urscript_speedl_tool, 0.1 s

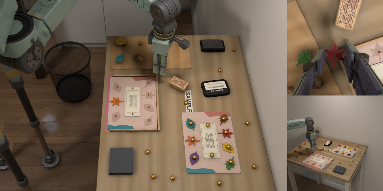R 66 960 879, 0 100 0, -35 1 -94, 34. Base. Camera 1016, 0 79 61, 100 0 0

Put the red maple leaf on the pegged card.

speedl(in_tool([-0.055, 0.236, 0.015, -0.02, -0.03, -0.94]), a=5)
rq_move(187)
set_base([0.000, 0.000, 0.00])
